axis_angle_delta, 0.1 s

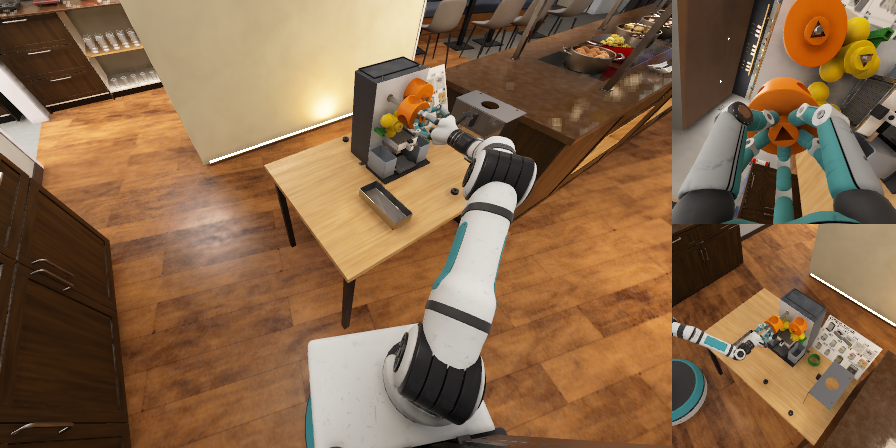R 862 -283 327, 91 41 0, -21 45 -87, 29, tips 0 -23 145, 21 -7 145, 13 18 145, -13 18 145, -22 -8 145. Base. Head -9 52. Camera 18 173 823, 61 -9 -78, -15 -99 0

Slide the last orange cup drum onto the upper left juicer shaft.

position: 1.0 0.5 0.1; rotation: 0.39 -0.92 0.01 0.5; gripper: 1.4; thumb: 0.0 2.3 -1.5; index: -3.2 0.6 -2.2; middle: -1.8 -2.3 -1.9; ring: 1.8 -2.2 -1.7; little: 3.1 0.4 -2.0
base: 0.0 0.0 0.0
